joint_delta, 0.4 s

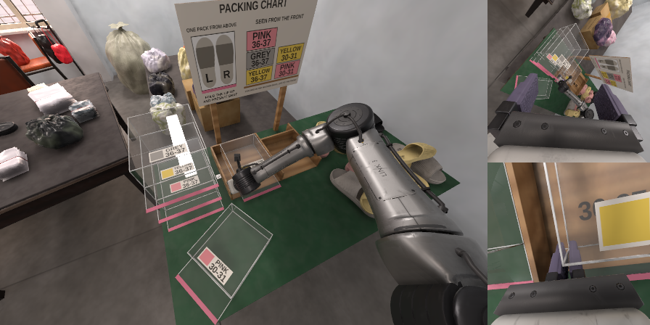R joints 91 43 -126 109 45 -58 -80, 536 -242 31, 46 -10 -88, -21 -98 0, 7. L joints 129 38 -76 87 104 -91 86, 505 168 654, 55 -33 -76, 30 -77 56, 94. Torso joints 261. Base. Head -36 52. Camera 221 -44 660, 50 -36 -79, -59 -81 0

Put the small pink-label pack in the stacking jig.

R500499500499503500499517 E500501
